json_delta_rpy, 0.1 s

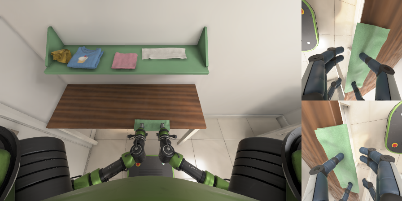R 339 -73 803, 47 6 -88, -88 7 -47, 37, tips 0 -28 146, 12 26 146, -12 27 147. L 339 54 802, 47 -7 -88, 88 6 47, 36, tips 0 27 145, 12 -27 146, -12 -27 146. Base. Camera 99 0 1617, 52 0 -85, 0 -100 0

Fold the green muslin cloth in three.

{"right": {"position": {"x": -0.3, "y": -0.5, "z": 0.1}, "rotation": {"roll": 0.0, "pitch": -0.8, "yaw": 0.0}, "grip": 0.28}, "left": {"position": {"x": -0.3, "y": 0.1, "z": -0.4}, "rotation": {"roll": 0.0, "pitch": -0.8, "yaw": 0.0}, "grip": 0.27}}
